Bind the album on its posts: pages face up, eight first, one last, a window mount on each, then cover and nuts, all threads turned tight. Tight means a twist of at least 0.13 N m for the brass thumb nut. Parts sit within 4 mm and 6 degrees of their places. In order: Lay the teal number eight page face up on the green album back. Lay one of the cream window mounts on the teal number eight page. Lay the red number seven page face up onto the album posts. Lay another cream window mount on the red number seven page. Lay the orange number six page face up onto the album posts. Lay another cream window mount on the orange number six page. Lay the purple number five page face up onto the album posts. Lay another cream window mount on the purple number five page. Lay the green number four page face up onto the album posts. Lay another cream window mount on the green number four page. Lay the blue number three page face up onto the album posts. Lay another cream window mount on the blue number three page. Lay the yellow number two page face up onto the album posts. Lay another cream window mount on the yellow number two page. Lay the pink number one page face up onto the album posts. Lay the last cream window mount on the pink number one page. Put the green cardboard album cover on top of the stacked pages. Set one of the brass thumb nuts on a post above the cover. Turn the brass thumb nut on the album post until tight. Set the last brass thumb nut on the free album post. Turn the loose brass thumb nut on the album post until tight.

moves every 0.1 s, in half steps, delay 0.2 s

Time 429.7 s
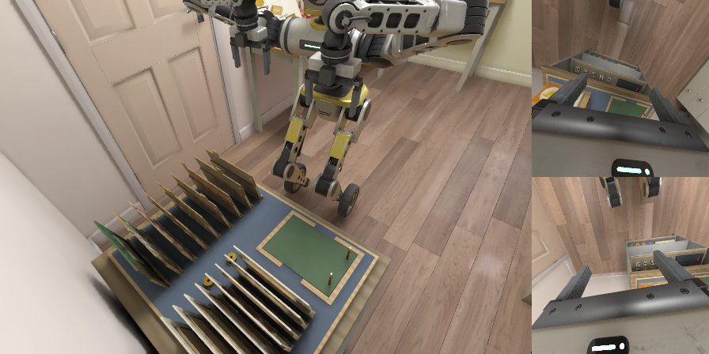C545 R483601475500600500582500442110e438557531 L535601409500600500582500442110e606558419

hold
R500496500 L500496500
R500484500e500484500 L500484500e500484500
R500470500e500468500 L500470500e500468500
R500458500e500458500 L500458500e500458500
R500448500e502456499 L500448500e498456501
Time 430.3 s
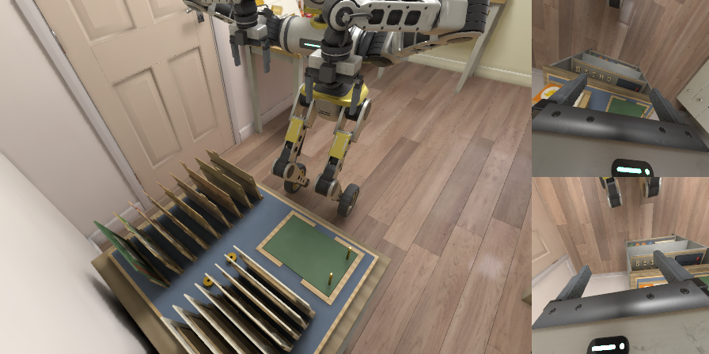C545 R483598475500600500582500442110e438554531 L535597409500600500582500442110e606554419

R500448500e502456499 L500448500e498456501
R500456500e500458500 L500456500e500458500
R500458500e500458500 L500460500e500458500
R500460500e500458500 L500460500e500458500
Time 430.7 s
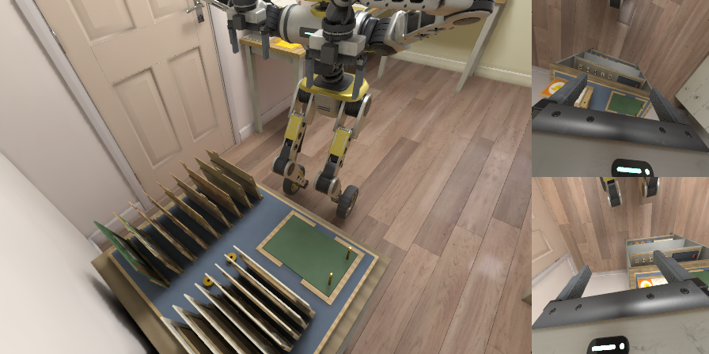C545 R483587475500600500582500442110e439544531 L535587409500600500582500442110e606545419

R500460500e500458500 L500460500e500458500
R500460500e500458500 L500458500e500458500
R500460500e500460500 L500460500e500458500
R500464500e500460500 L500464500e500460500
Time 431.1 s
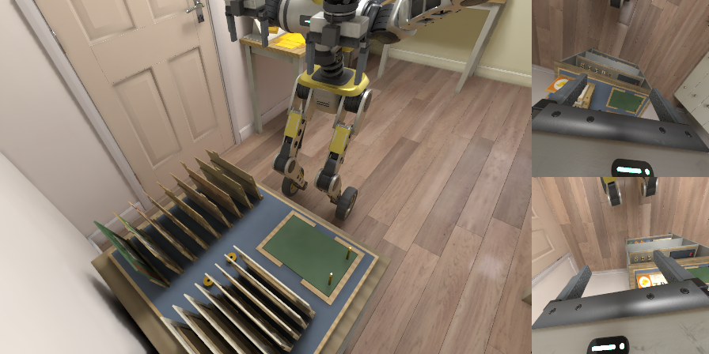C545 R483578475500600500582500442110e439535531 L535578409500600500582500442110e606535419

R500472500e498464501 L500472500e501464497
R500486500e498478501 L500486500e501478497
R500496500
hold
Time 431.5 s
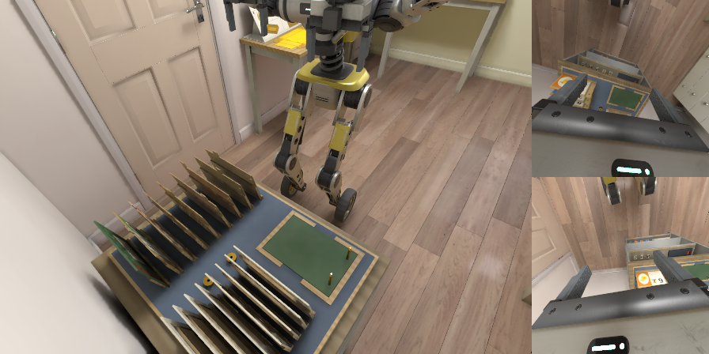C545 R483572476500600500582500442110e438528531 L535572409500600500582500442110e606528419

hold
hold
hold
B504500503
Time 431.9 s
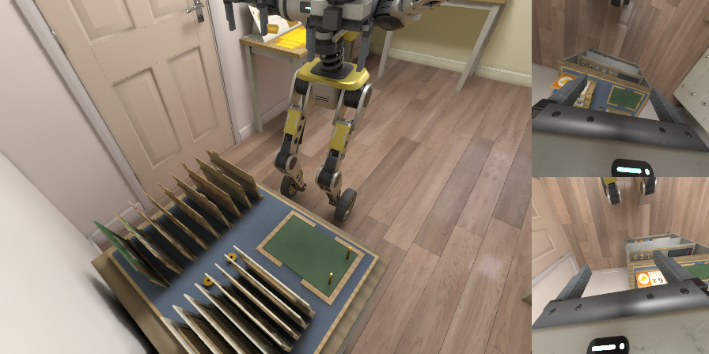C545 R483572475500600500582500442110e438528531 L535572409500600500582500442110e606528419

B515500511
B529501522
L498502494 B541501531
L500502496 B551502539
B558502544
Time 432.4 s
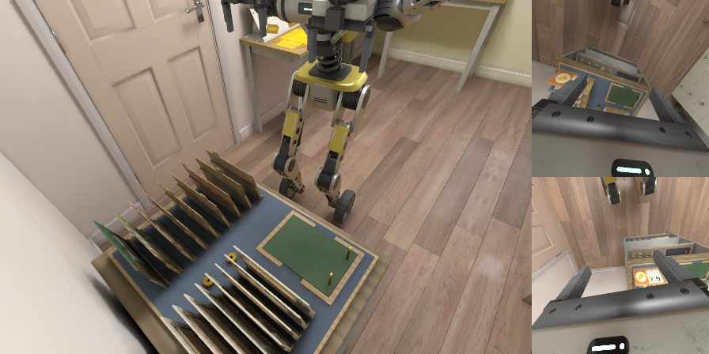C545 R481572466500600500584500446110e432528515 L536572401500600500584500446110e606528413

B561502547
B562503547
R502500499 B559503546
B554502542
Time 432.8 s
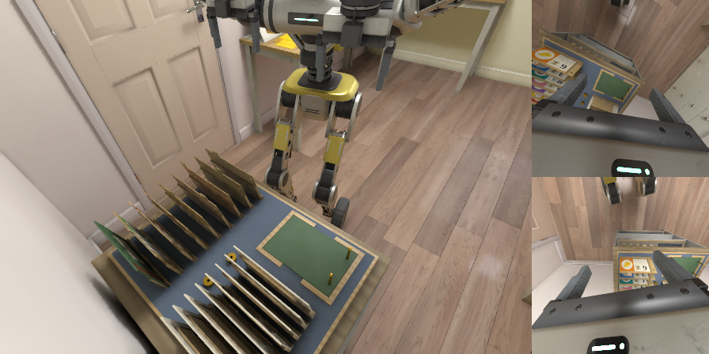C545 R476572435500600500591500458110e421528476 L539572378500600500591500458110e607528399

B545501535
B534501526
R500498504 B521501517
R500498504 L499498503 B509501507
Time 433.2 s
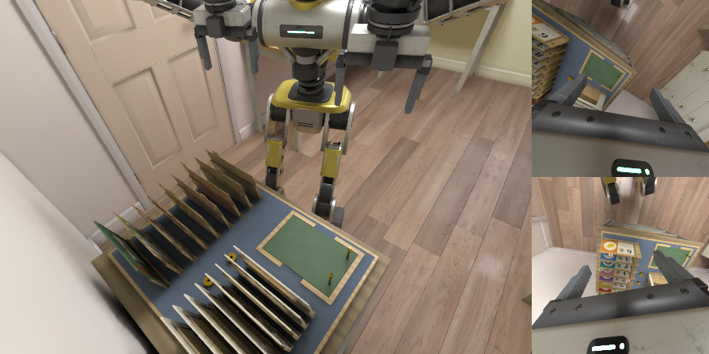C545 R475572407500600501595500469110e416528445 L545572359500600500595500469110e610528389

L499498503
hold
hold
hold
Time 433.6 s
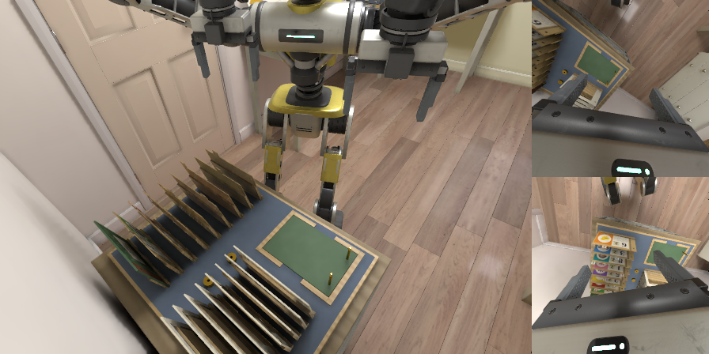C545 R476572403500600500596500471110e416528441 L546572356500600500596500471110e610528387

hold
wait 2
B500500507
B500500520
B501500534
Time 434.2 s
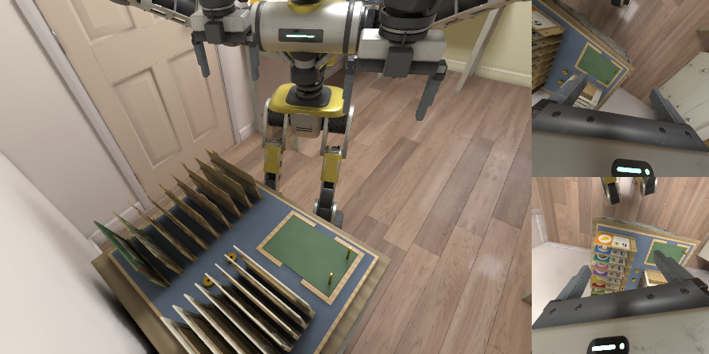C545 R476572403500600500596500471110e416528441 L546572356500600500596500471110e610528388

R502500499 B502500546
L502500499 B502500557
R502500499 L503500501 B502500566
B503500571
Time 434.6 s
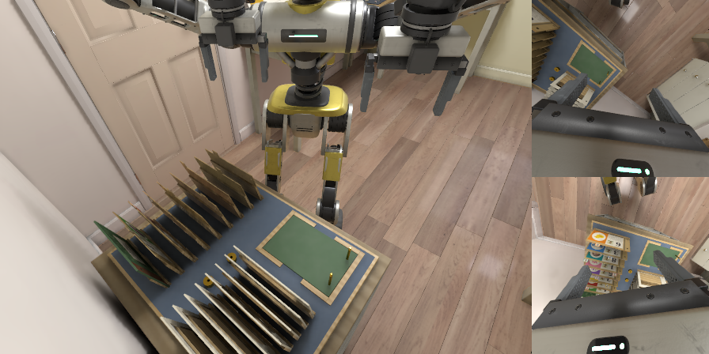C545 R484572397500600500598500482110e421528426 L559572358500600500598500482110e621528399

B503500573
B503500573
R500500500 L500500500 B502501571
B502501565
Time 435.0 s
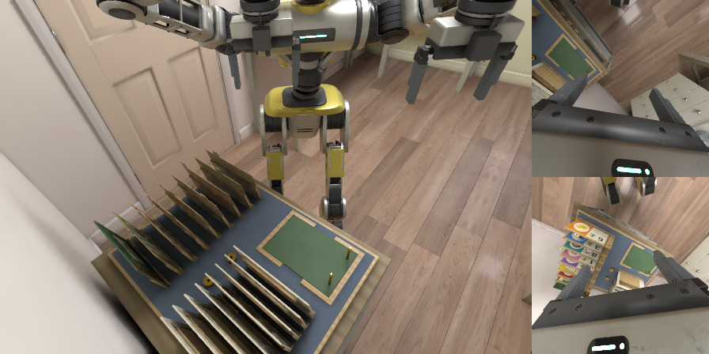C545 R500572388500600500600500503110e433528402 L582572366500600500600500503110e634528420

B502500557
B502500546
B501500534
R498500501 B501500520
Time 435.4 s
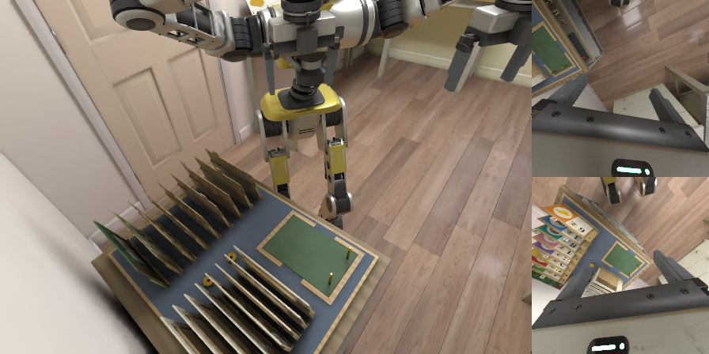C545 R518572383500600500597500524110e447528386 L602572379500600500597500523110e641528439

L497500499
hold
hold
hold
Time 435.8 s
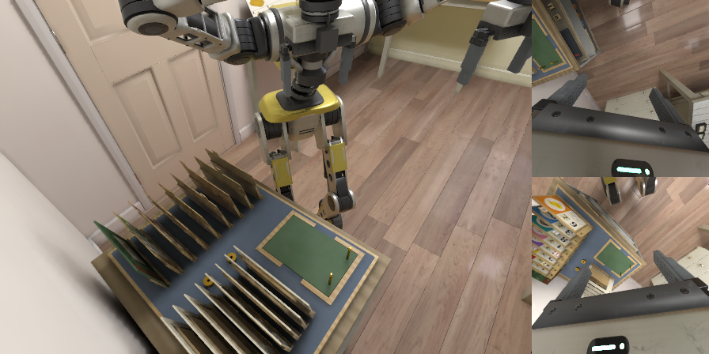C545 R521572383500600500596500527110e449528383 L605572381500600500596500527110e642528442

hold
hold
hold
R499500498502502499500
R496502495503508497500
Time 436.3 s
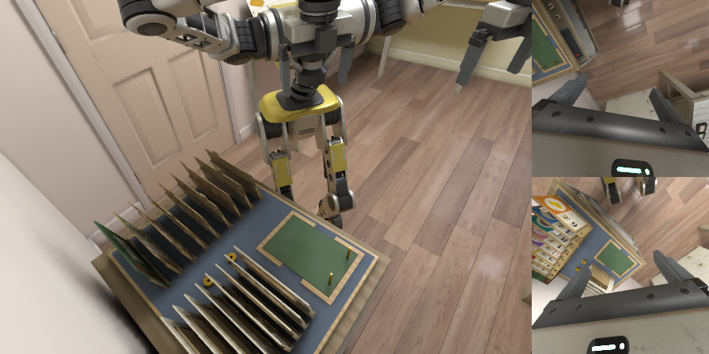C545 R521572383500600500596500527110e449528383 L605572381500600500596500527110e642528442

R489506489503516492500
R483510485506524489500e468530500
R478512483510532488500e461540498
R474514478512540487500e454546503
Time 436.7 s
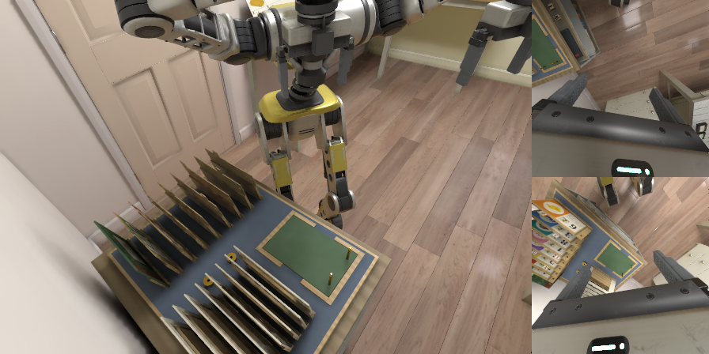C545 R519573381505600503599494516110e445532383 L605572381500600500596500527110e642528442

R467518474515548483500e446552510
R459524471518554485500e439554519
R452528469520560484500e437560526
R446532471520566486500e433564537
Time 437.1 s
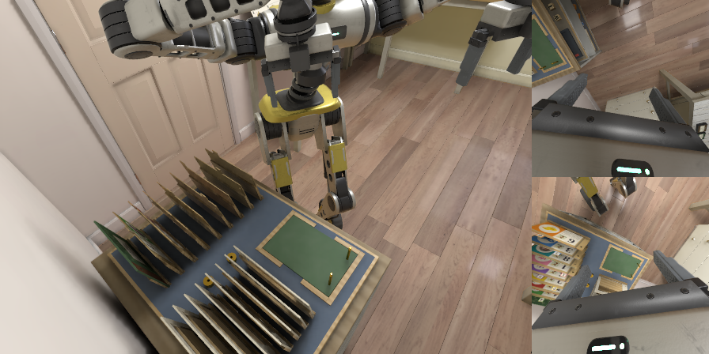C545 R513576376517598509598484485110e433542385 L605572381500600500596500527110e642528442

R438536472523570487500e431560550
R430540475525574488500e437556559
R423544478526576490500e439556569
R419546484525578493500
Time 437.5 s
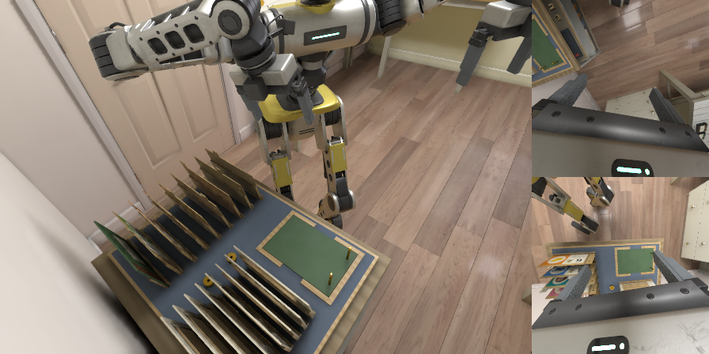C545 R500584370533593512576481437110e419556396 L605572381500600500596500527110e642528442

R415546490526578496500
R413544497527578498500
R412542504526576501500
R412540510524572501500
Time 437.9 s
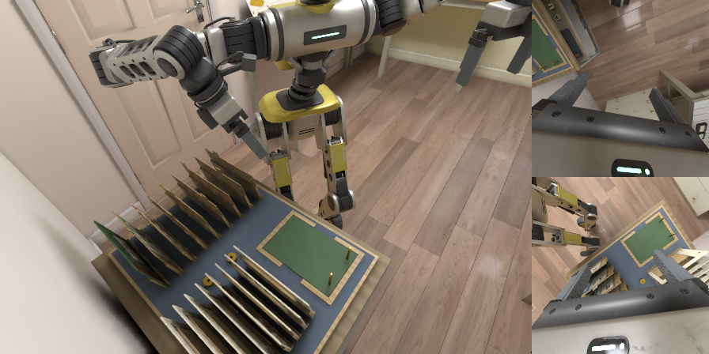C545 R482593367544589508526495404110e408564414 L605572381500600500596500527110e642528442

R416534515520566503500e481504589 Le500502500
R422530519519560505500e487494582
R429524521517556506500e495488575
R437520520515548505500
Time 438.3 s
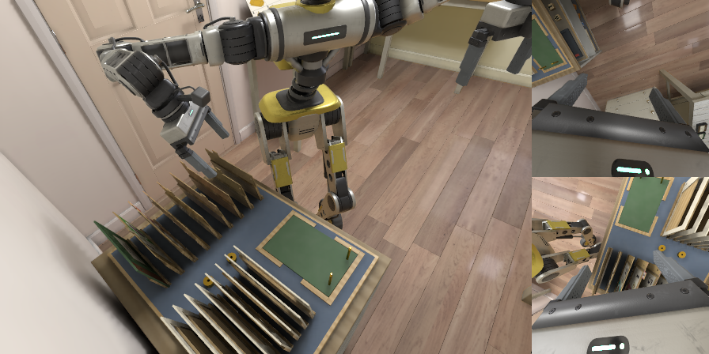C545 R463602369545589499474512404110e403566433 L605572381500600500596500527110e642528442

R446516521512540504500
R458510518508532503500
R471506513506522504500
R482504509505514502500
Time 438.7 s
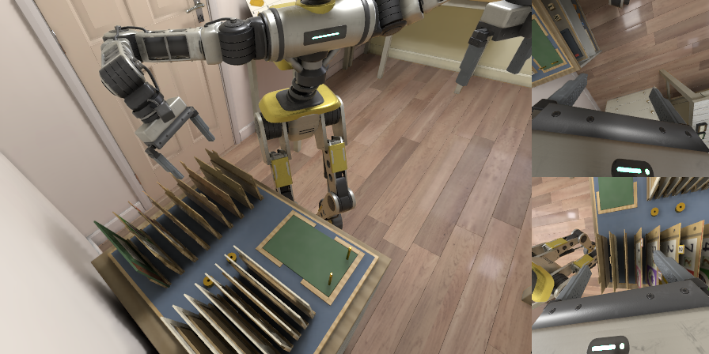C545 R450606374541591493442520421110e403564445 L605572381500600500596500527110e642528442

hold
hold
R500500500
hold
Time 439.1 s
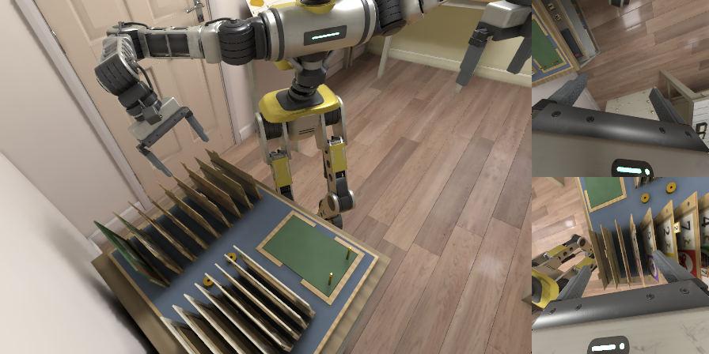C545 R447606375539592492435521427110e403564448 L605572381500600500596500527110e642528442

hold
L499504498498502501500
L498516488494508500500
L496534474487518501500
L491550459478528500500e515536490
L484564448470538501500e524552489
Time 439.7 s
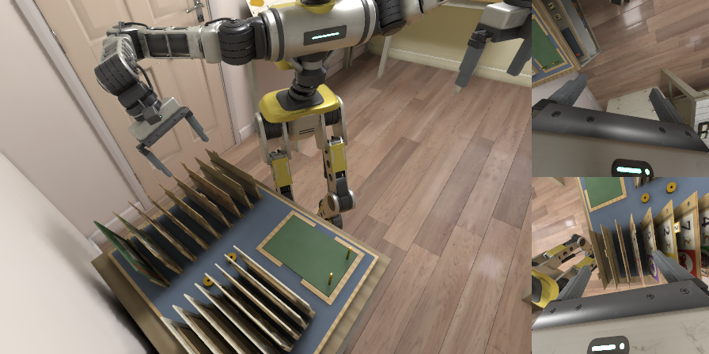C545 R447606375539592492435521427110e403564448 L605574379500600497597501523110e643530442

L475570441461548500500e527560492
L464566441453556501500e527566498
L453556445446562499500e527572504
L443542453444564498500e524572508
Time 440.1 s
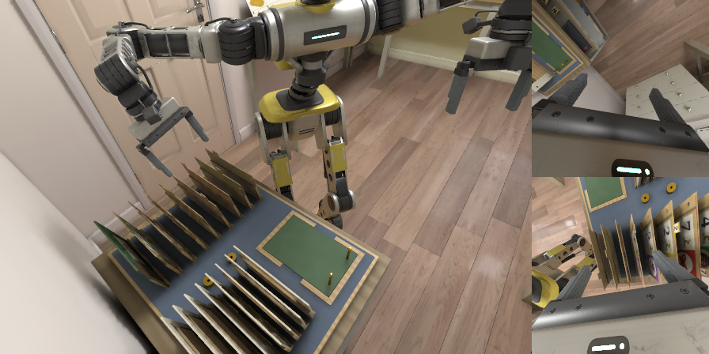C545 R447606375539592492435521427110e403564448 L599590366493595469599502485110e648543439

L436528467444564498500e523566515
L435512482443558496500e521564520
L438498496447552497500e517556521
L448492503456542498500e512540519
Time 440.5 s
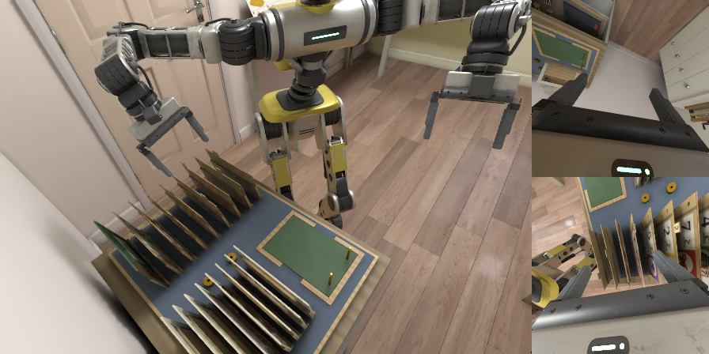C545 R447606375539592492435521427110e403564448 L588596359476579443585488448110e652557442

L460490507467530498500e508530514
L475492507478520498500e504516511
L489498504e502506506
Re501492502 L496500501498502501500
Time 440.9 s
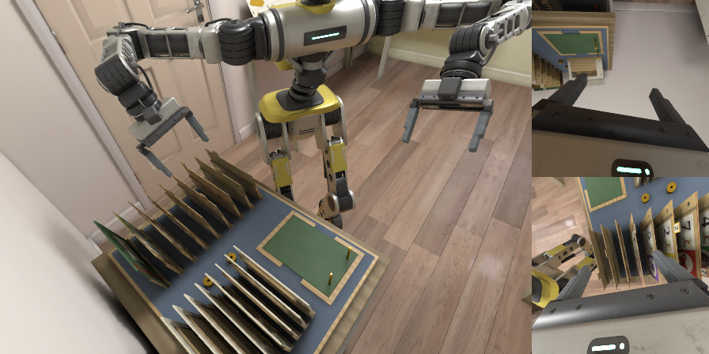C545 R447606375539592492435521427110e403564448 L578595360460561431567468433110e654564445

hold
hold
hold
L500500496498500501500
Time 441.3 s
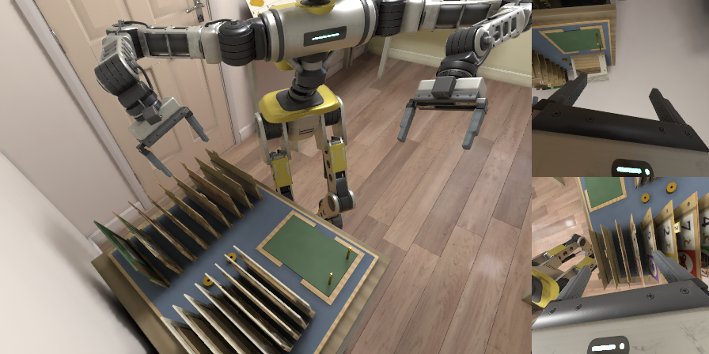C545 R447606375539592492435521427110e403563448 L577594360459559431565466432110e654564445

L494500490494504500500
L485502478484512498500
L474504465475520497500
L465506458466526496500
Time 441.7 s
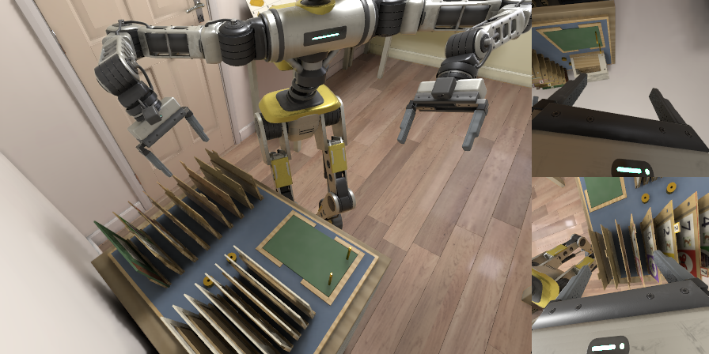C545 R447606375539592492435521427110e403563448 L576594357456555429563462432110e654565444

L455508455459530494500e487542471
L446512461450534493500e481552469
L439520470445538491500e478558470
Re499508498 L436526484441540491500
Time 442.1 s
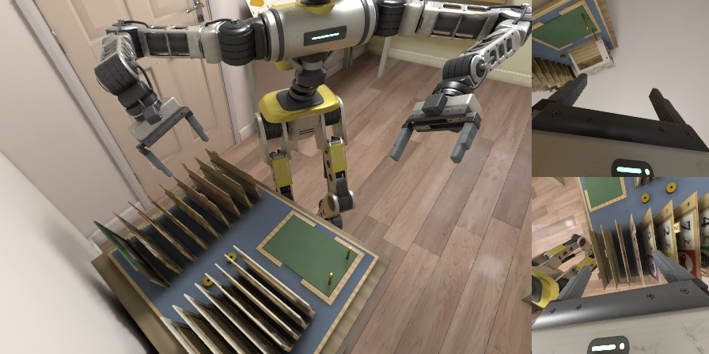C545 R447606375539592492435521427110e403562448 L566596348442536427545439435110e651573437

L434532500439540491500
L430540518441538491500
L433542532444536494500
L439544543448534494500
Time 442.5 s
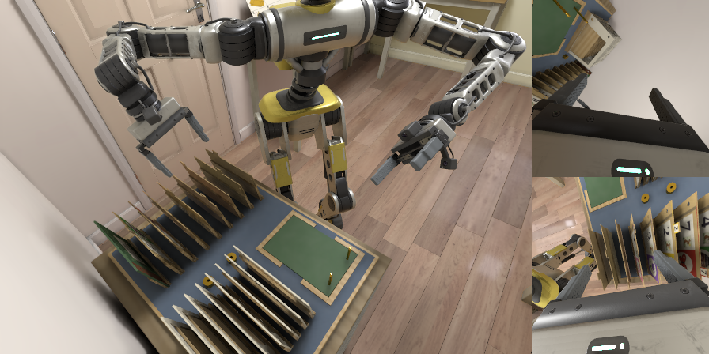C545 R447606375539592492435521427110e403563448 L551604348423510437523412458110e645587432

L446542549454530496500
L457538549463526499500
L468530540472520500500
L480520527482512498500
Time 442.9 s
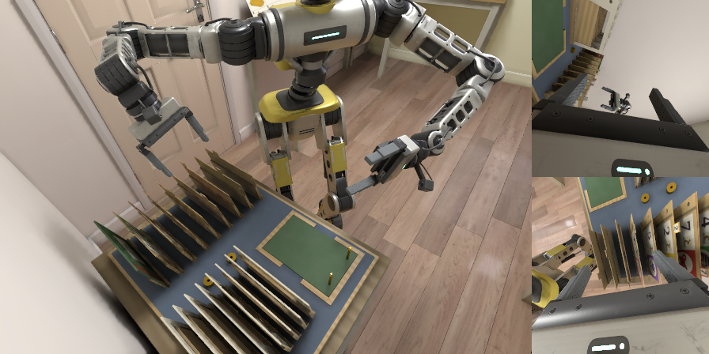C545 R447606375539592492435521427110e403563448 L540613357410493456514402487110e639599431

L491510514491506499500
hold
hold
hold
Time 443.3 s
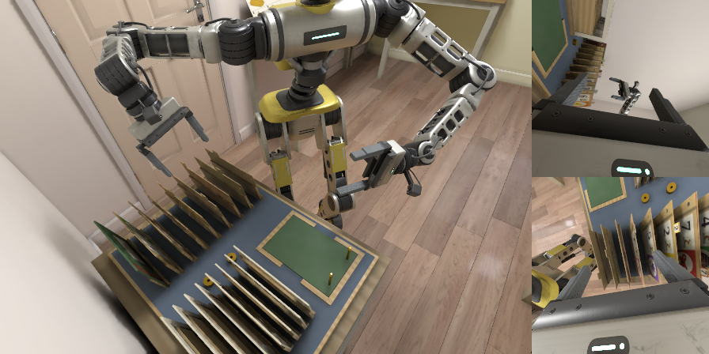C545 R447606375539592492435521427110e403563448 L537616361408490462513401495110e637602431

R500500500500500500460 L500500500500500500460
R500500500500500500460 L500500500500500500460
R500500500500500500460 L500500500500500500460
R500500500500500500460 L500498500500500500466
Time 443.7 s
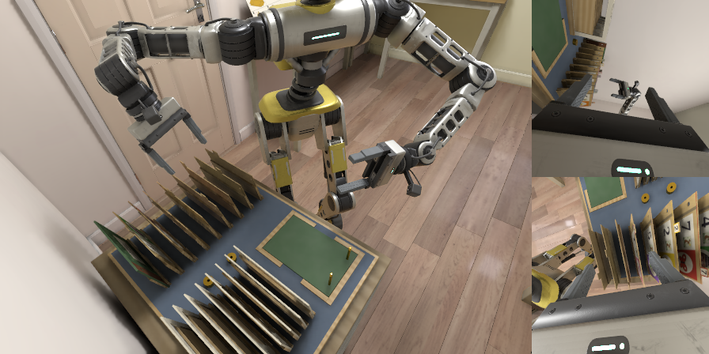C545 R447606375539592492435521427070e403563448 L537616361408490462513401495070e637602431

R500500500500500500469
L500500500
R502506499
R506514498
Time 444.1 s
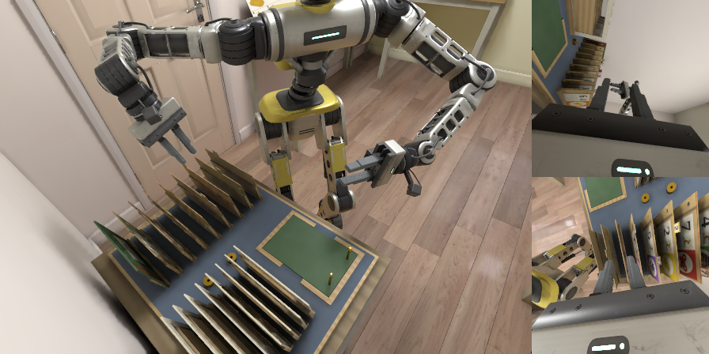C545 R447606375539592492435521427024e403563448 L537615361408490462513401495036e637601431

R514530497
R522548496
R526562494
R528564496
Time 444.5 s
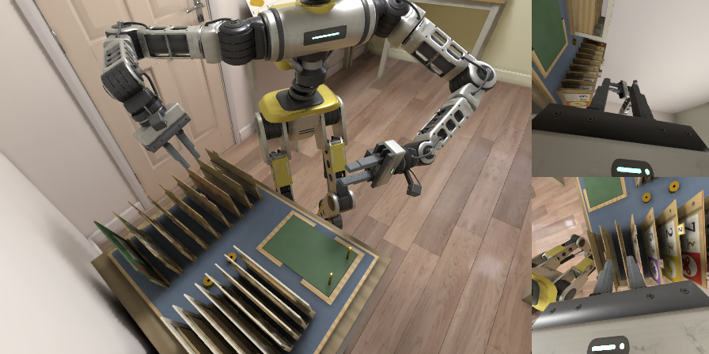C545 R450613375539592493436521427024e403563446 L537615361408490462513401495036e637602431

R526560496
R522554496
R519548495
R518542495
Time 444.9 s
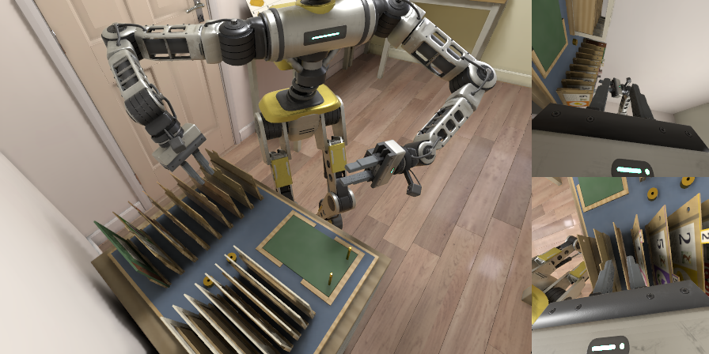C545 R456626374539592493436522427024e403562441 L537615361408490462513401495036e637602431

R514532497
R508522499
R504512499
R502504499
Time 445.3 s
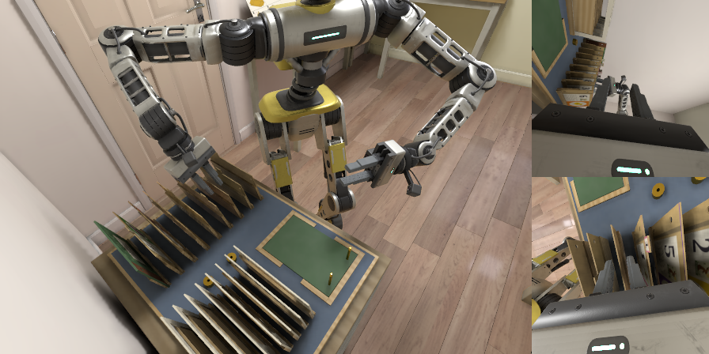C545 R459633373539592493436522427024e403563437 L537615361408490462513401495036e637602431

hold
hold
R500498500500500500476
hold
R500500500
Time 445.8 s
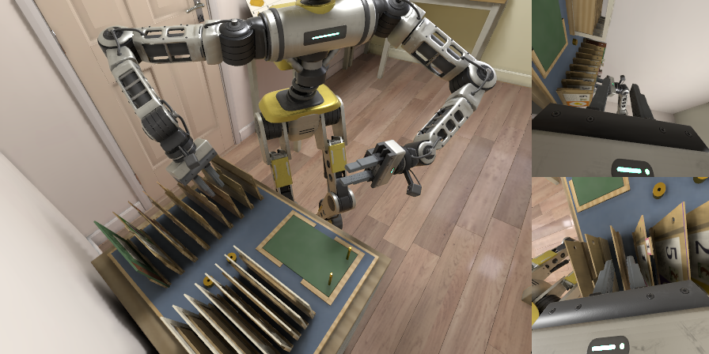C545 R459634373539592492435521427024e403563437 L537615361408490462513401495036e637602431

hold
hold
hold
R501490497 L497504499499498503500
R503478492 L494508496496496506500
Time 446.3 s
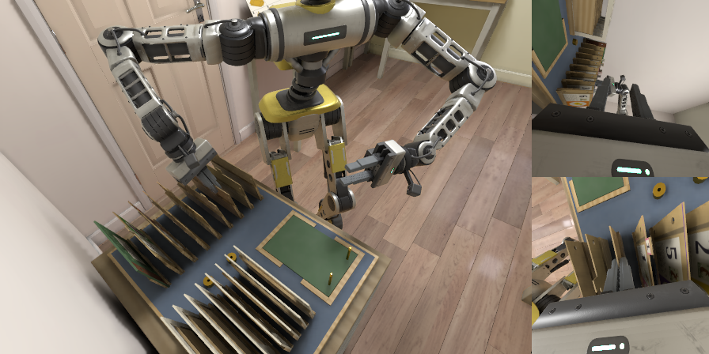C545 R459634373539592492435521427002e403563437 L537615361408490462513401495036e637602431

R508458482 L491512493490492512500
R511440474 L488518492486488518500
R514422469 L486524491483484522500
R516412464 L483524489479482523500
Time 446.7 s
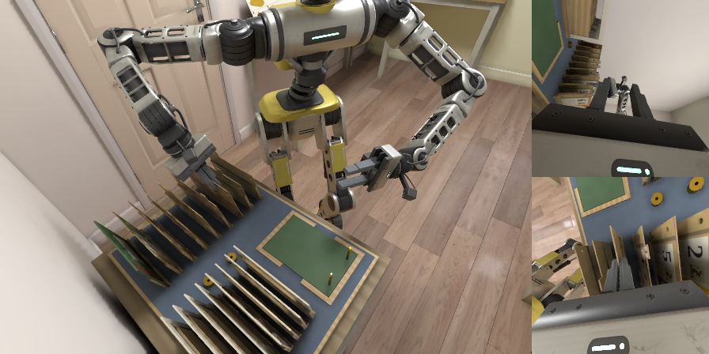C545 R460625369539592492435521427002e403563435 L535618360411479458522402502036e632611434

R517406461 L480522488479482523500
R517408461 L478518487482484520500
R518414463 L477510485487488516500
R522422464503502497500 L475500484491492510500
